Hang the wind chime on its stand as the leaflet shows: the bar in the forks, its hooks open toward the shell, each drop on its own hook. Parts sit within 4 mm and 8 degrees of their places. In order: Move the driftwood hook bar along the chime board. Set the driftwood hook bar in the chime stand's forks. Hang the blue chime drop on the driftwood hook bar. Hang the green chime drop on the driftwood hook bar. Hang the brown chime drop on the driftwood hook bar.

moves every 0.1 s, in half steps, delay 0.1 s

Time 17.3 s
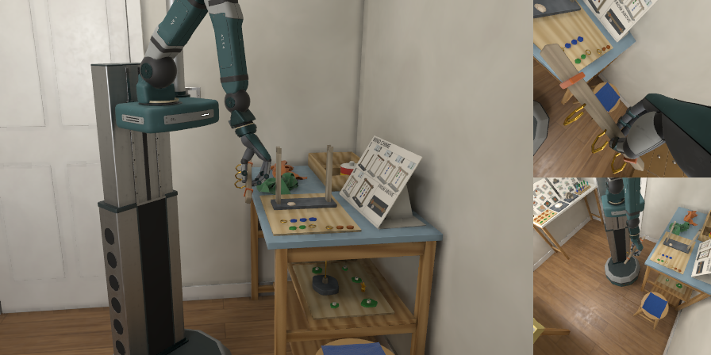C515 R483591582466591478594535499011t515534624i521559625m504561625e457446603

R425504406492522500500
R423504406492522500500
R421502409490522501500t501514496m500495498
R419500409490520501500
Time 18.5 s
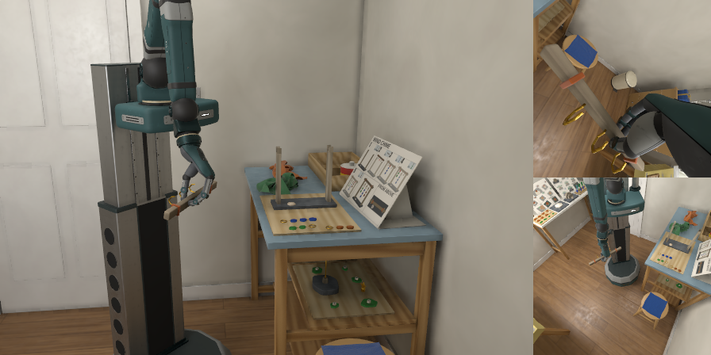C515 R446591541458588478587531461011t515534624i521559625m504561625e434448578

R498500499
hold
R500500498
hold
hold
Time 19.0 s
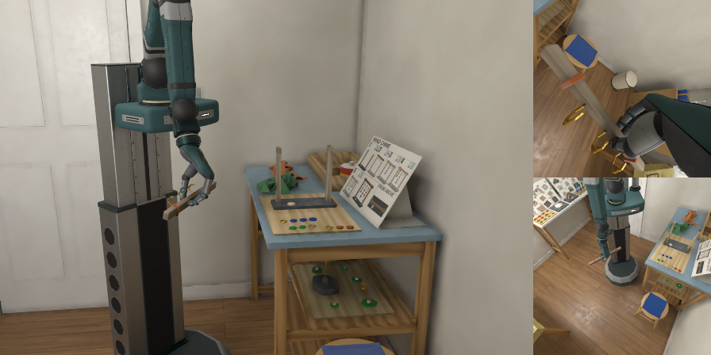C515 R445591541458588477586531461011t515534624i521559625m504561625e434449578

hold
B500500494
B500500484
B500500472
R498500499 B500500461
B500500451
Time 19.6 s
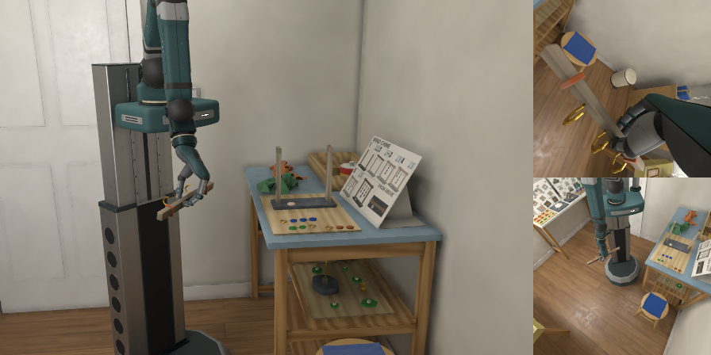C515 R441591539457588479585531457011t515534624i521559625m504561625e431449577

B500500441
B499500433
B499500427
B499500422
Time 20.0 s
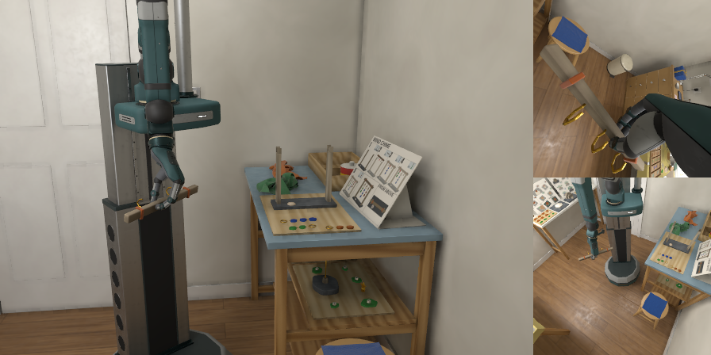C515 R425591534454588486577531444011t515534624i521559625m504561625e421449572

B499500419
R500500498 B499500418
B499500418
B499500420
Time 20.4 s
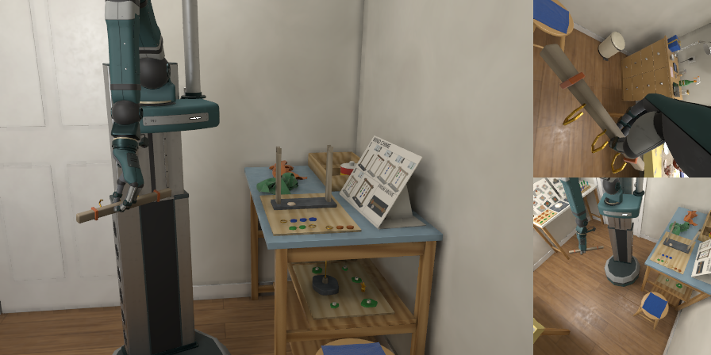C515 R400591530452588497562531428011t515534624i521559625m504561625e405449569

B499500423
Rt502514495 B499500429
B499499437
B499499445
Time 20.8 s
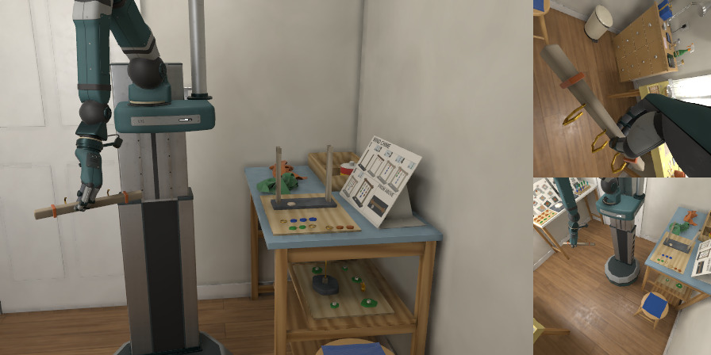C515 R378591532453588507546531417011t515534624i521559625m504561625e389449570

B499499454
B499499465
R502498501 B499499477
B499499489
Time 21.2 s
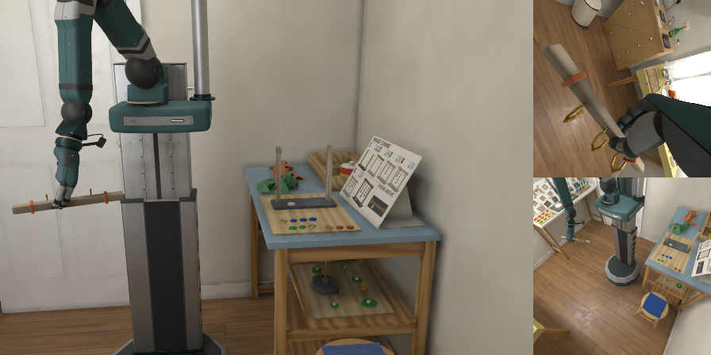C515 R361591537454588514532531411011t516534624i521560625m504561625e380449572

R502500500 B502499498
B511499504
B522499509
B533500518
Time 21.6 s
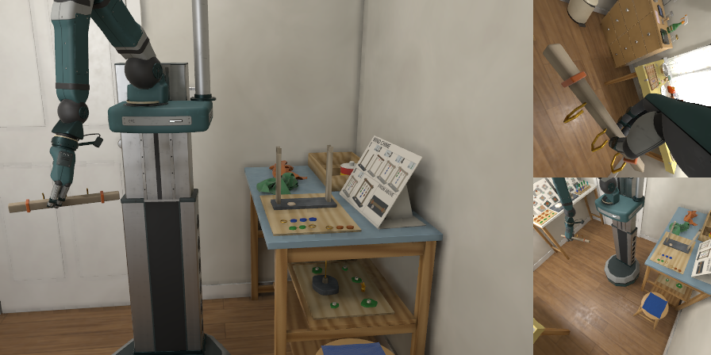C515 R359591538455588515530531410011t516534624i521560625m504561625e378449571

B543501526
B551502528
B558502529
R501500498 B564503529
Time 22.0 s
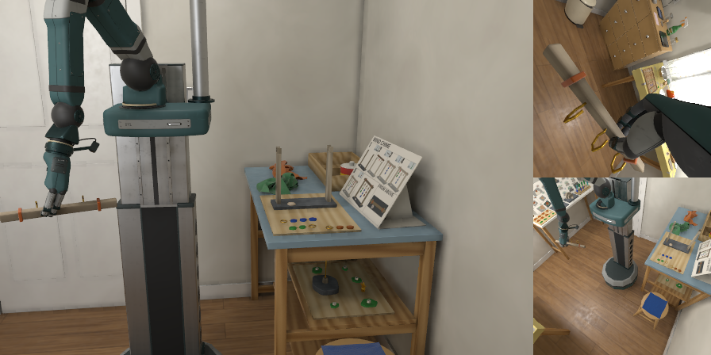C515 R363591519454588514533531411011t516534624i521560625m504561625e381449553

B569503529
B571503528
B571503527
B569504527
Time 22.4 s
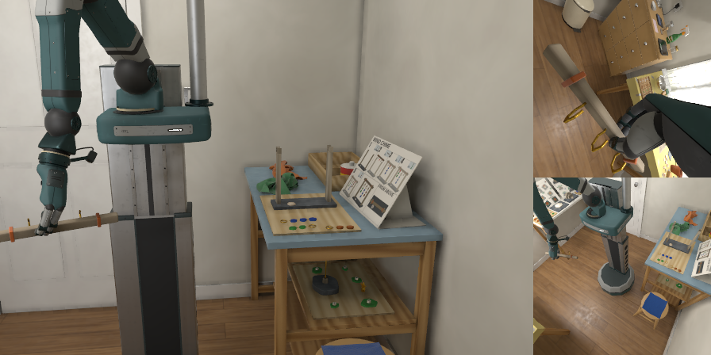C515 R374591489454588511539531413011t516534624i521560625m504561625e390449524

B566504524
B562503520
B556503515
R499498502 B548502513
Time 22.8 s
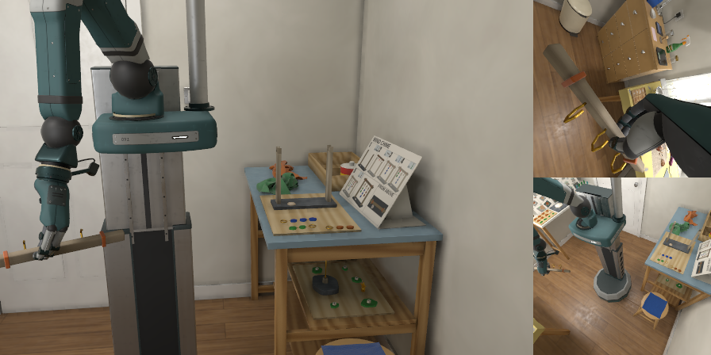C515 R387591460453588507545531416011t516534624i521560625m504561625e400449497

R499498502 B538502509
Rt500513496 B528502506
B518502503
B507502500
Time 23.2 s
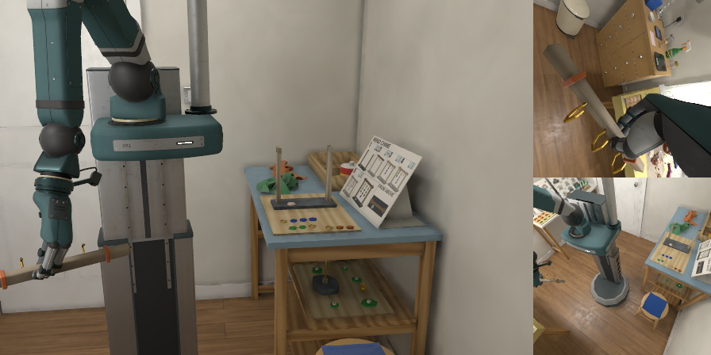C515 R395591442453588506548531418011t516534624i521560625m504561625e407449480

B501502502
B499502509
B500502516
B500502521
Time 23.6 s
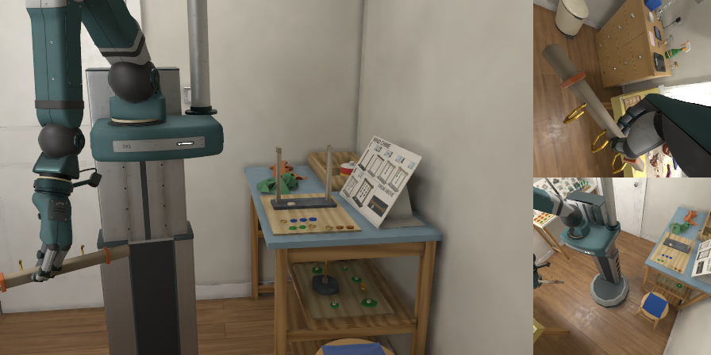C515 R396591441453588505549531418011t516534624i521559625m504561625e408449478

B500502526
B500502531
B500502536
R502500500 B500502541
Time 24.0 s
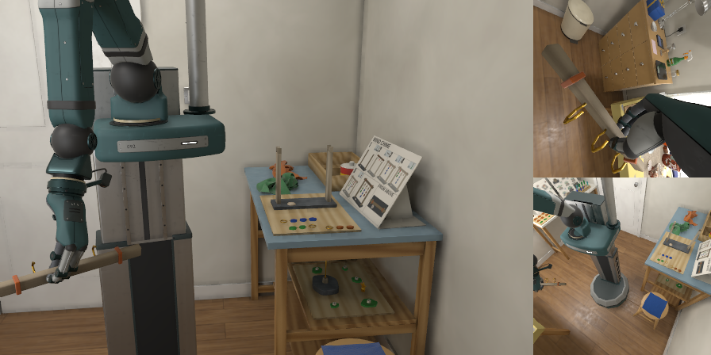C515 R403591440452588503553531421011t516534624i521559625m504561625e413449478

B499502545
B499502550
B500502555
B500502560
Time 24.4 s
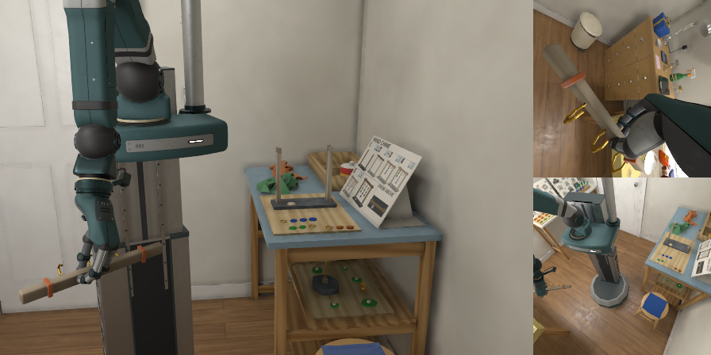C515 R418591439453588496564531430011t516534624i521559625m504561625e422449478

R502500500 B500502562
R502500501500498500500 B499502566
B499502570
B499502574
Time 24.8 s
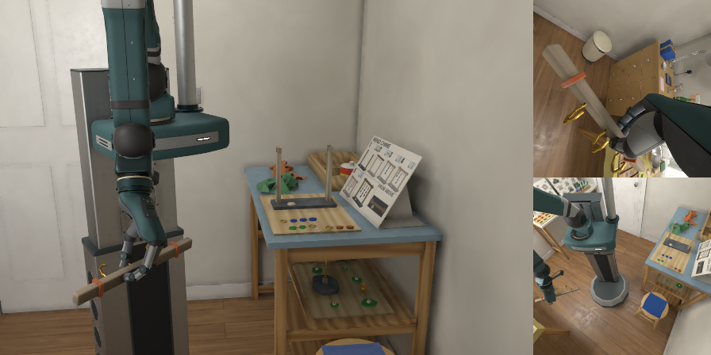C515 R437591442454588487576531443011t516534624i521559625m504561625e434449480

B500502578
B500502580
B500502582
B499502583
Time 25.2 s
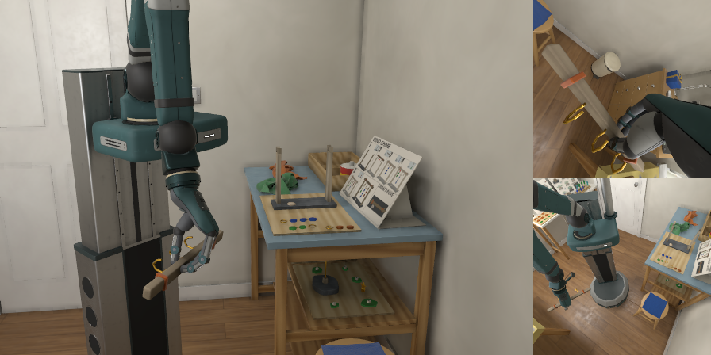C515 R461591449458588477587531461011t516534624i521559625m504561625e449449487

B499502586
B499502588
B499502590
B499502589
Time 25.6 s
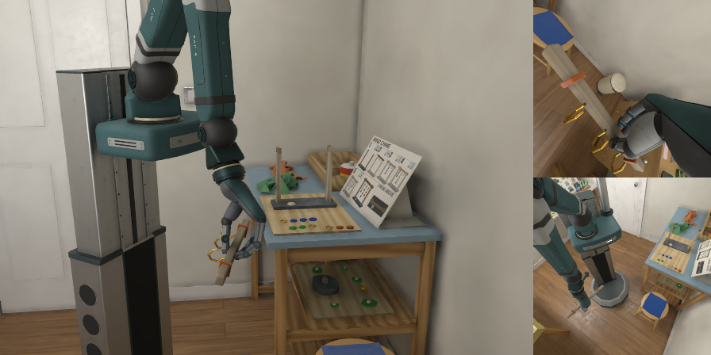C515 R481591462464588469593531481011t516534624i521559625m504561625e463449497

B499502590
B498502590
B498502590
B498503590
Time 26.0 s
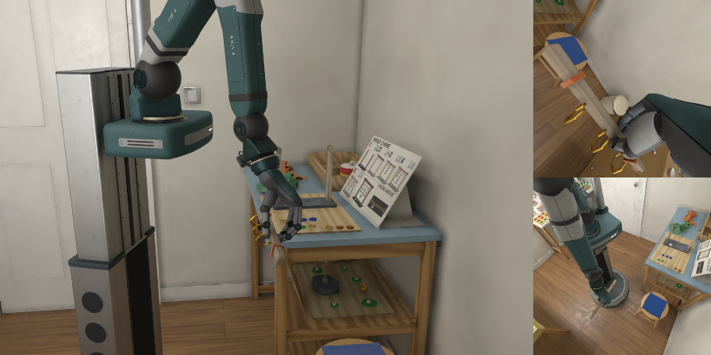C515 R503591484475588459595531509011t516534624i521559625m504561625e475449511

B498503589
B497503587
B497503587
B498503585
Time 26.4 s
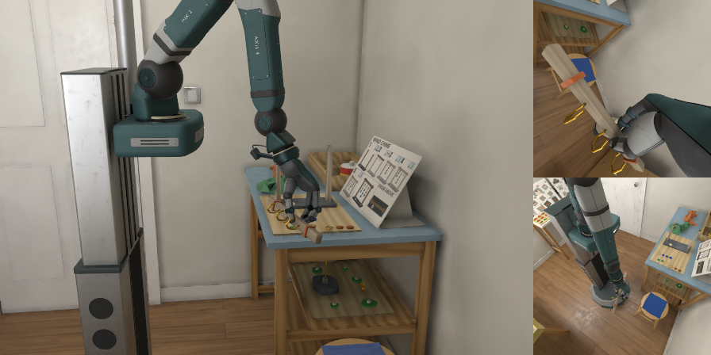C515 R517591509486588454589531532011t516534624i521559625m504561625e482449527

B498503583
B499503579
B499503577
B499504574
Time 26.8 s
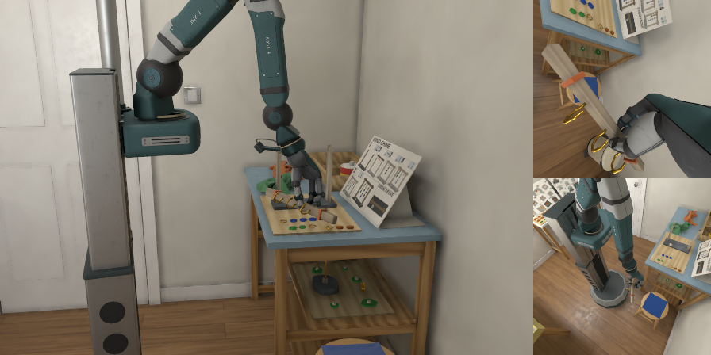C515 R522591531496588452580531550011t516534624i521559625m504561625e485449544

B499504570
B499504567
B499504562
B499504559
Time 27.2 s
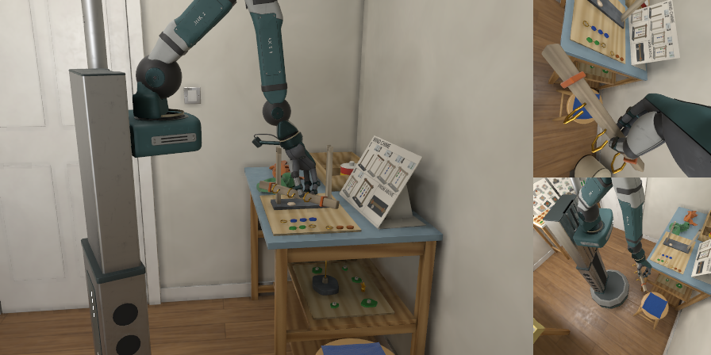C515 R523591557507588453566531568011t516534624i521559625m504561625e484449559

B500504555
B500504550
B500504544
B500504539
